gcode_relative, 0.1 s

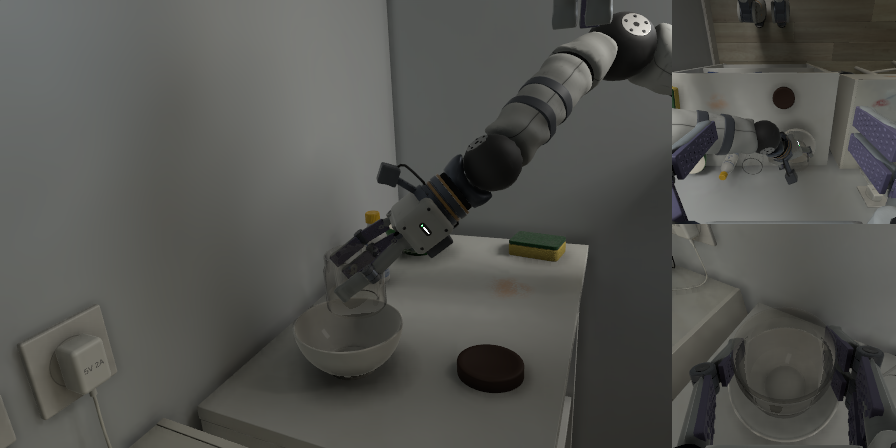R 593 146 139, 73 38 -57, 46 -89 0, 77. L 328 102 414, 0 0 -100, 0 100 0, 120. Camera 296 672 406, 48 -82 -31, -88 -47 -10

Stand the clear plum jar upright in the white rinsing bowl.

T1 G91 G1 X3.8 Y2.4 Z-16.9 A-0.1 B0.0 C1.3 S72.0
